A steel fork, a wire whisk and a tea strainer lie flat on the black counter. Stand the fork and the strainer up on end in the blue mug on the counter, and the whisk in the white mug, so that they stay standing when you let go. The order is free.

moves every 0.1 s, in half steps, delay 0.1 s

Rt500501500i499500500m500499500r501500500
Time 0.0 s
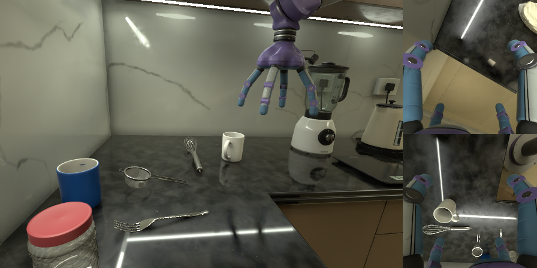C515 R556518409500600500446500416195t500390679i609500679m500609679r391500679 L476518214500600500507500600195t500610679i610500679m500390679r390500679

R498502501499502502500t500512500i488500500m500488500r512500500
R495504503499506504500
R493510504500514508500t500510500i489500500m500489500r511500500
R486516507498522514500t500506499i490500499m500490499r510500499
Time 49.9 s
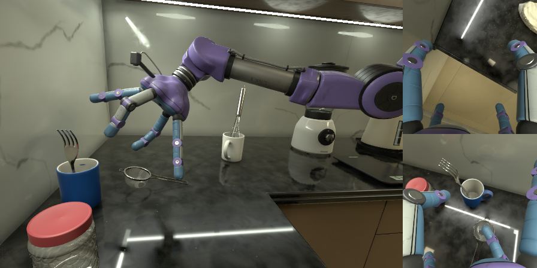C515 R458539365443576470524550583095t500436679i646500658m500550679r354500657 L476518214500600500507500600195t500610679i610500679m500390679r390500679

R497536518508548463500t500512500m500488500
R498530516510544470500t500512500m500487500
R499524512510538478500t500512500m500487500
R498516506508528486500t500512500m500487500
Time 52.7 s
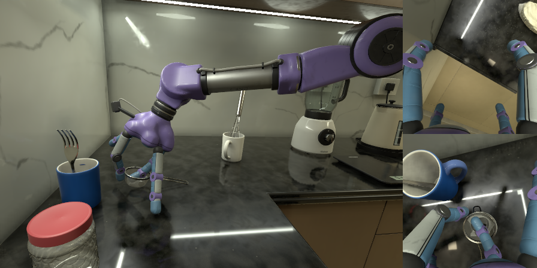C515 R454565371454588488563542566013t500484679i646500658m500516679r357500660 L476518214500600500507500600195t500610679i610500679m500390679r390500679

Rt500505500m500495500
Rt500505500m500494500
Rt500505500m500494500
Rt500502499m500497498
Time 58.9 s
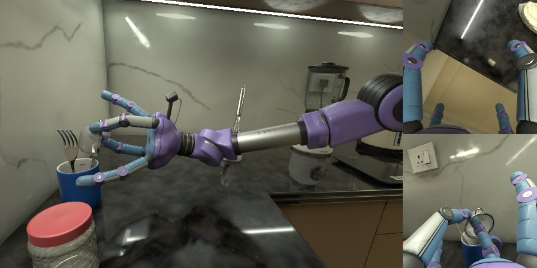C515 R445532356408480467465579551002t500490678i616500677m500512679r384500677 L476518214500600500507500600195t500610679i610500679m500390679r390500679

Rt500489501i520500489m500511500r483500491
Ri520500488m500508501r483500490
Ri516500489r484500489
Ri512500491r486500489
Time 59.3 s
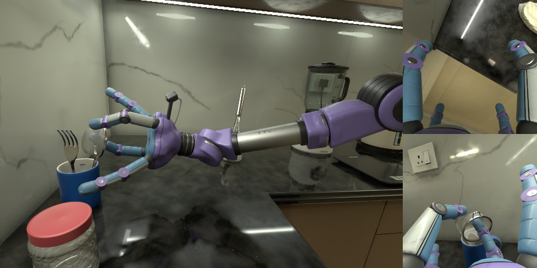C515 R445532356408480467465579551024t500478678i633500668m500522678r369500669 L476518214500600500507500600195t500610679i610500679m500390679r390500679

Ri508500493
R504504501i504500496r494500495
R509508505i503500498
R516512509i503500497
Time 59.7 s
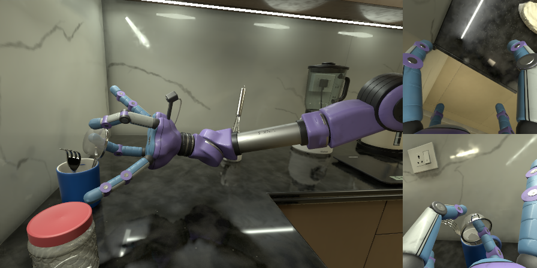C515 R445532356408480467465579551026t500478679i642500661m500523679r356500659 L476518214500600500507500600195t500610679i610500679m500390679r390500679

R524516511i505500496
R533516515i502500498
R540516519
R548512521
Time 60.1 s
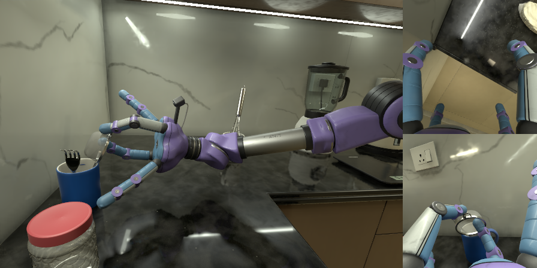C515 R450535358408480467465579551026t500478679i645500658m500523679r354500658 L476518214500600500507500600195t500610679i610500679m500390679r390500679

R552506522
R544502520
R531500515
R516500509
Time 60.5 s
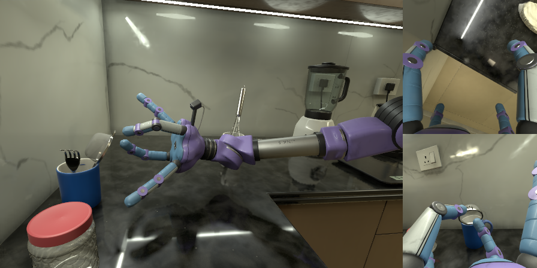C515 R460537363408480467465579551026t500478679i646500658m500523679r354500658 L476518214500600500507500600195t500610679i610500679m500390679r390500679

hold
hold
hold
R508494502t500493500m500506500
